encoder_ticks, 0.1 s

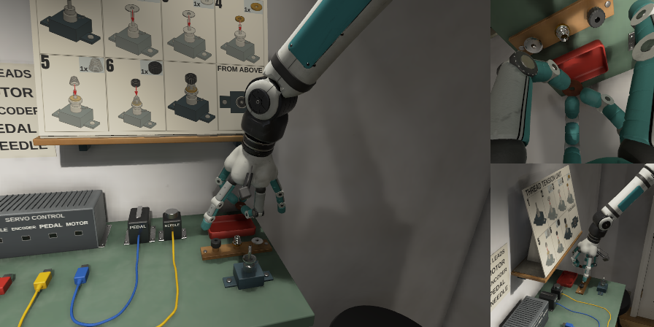R joints -55 41 96 -12 25 27, 447 517 91, 25 21 -95, 75 57 32, 19, tips 0 -17 133, 89 -29 145, 10 14 133, -11 14 133, -89 -29 146. Torso joints 743. Camera -93 435 368, 94 13 -31, 16 -99 5
1422,2516,3141,1917,2332,2358,19,0,-17,133,89,-29,145,10,14,133,-11,14,133,-89,-29,146,743

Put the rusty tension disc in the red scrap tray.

1448,2571,3112,1860,2229,2345,4,0,-8,126,90,-29,145,5,7,127,-6,8,128,-89,-29,146,743
